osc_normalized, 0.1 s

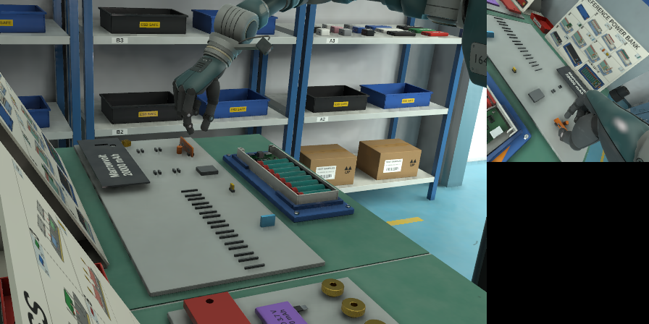R 566 -280 69, 0 1 -100, 94 33 0, 10, tips 15 29 124, 16 65 125, 6 43 74, -10 41 64, -21 39 59. Base. Camera 987 770 419, -42 -84 -35, -90 42 7

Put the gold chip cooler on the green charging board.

[0.089, -0.060, 0.004, -0.007, -0.006, -0.237, 0.79, 0.000, 0.000, 0.000, 0.000, 0.000, 0.000, 0.000, 0.000, 0.000, 0.000, 0.000, 0.000, 0.000, 0.000, 0.000, 0.000, 0.000, 0.000]
